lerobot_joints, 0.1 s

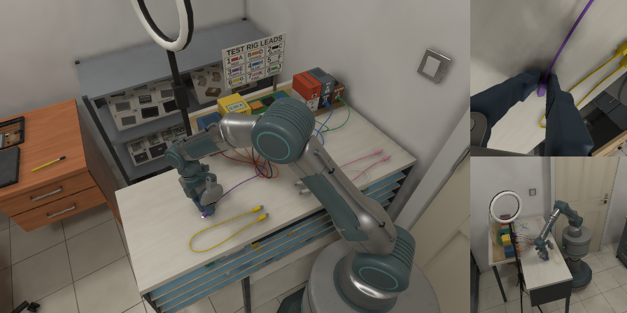R joints -33 38 92 4 68 -86, 455 298 13, -29 -12 -95, -84 -45 31, 18. Torso joints 90. Base. Camera -101 427 873, 63 -27 -73, -45 -89 -6
{"j1.pos": -33.4, "j2.pos": 37.9, "j3.pos": 92.3, "j4.pos": 3.6, "j5.pos": 67.6, "j6.pos": -86.3, "grip.pos": 19, "t1.pos": 90.4, "forward.pos": 0.0, "left.pos": 0.0, "turn_left.pos": 0.0}

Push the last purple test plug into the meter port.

{"j1.pos": -33.5, "j2.pos": 38.3, "j3.pos": 92.5, "j4.pos": 3.7, "j5.pos": 67.7, "j6.pos": -86.3, "grip.pos": 0, "t1.pos": 90.1, "forward.pos": 0.0, "left.pos": 0.0, "turn_left.pos": 0.0}
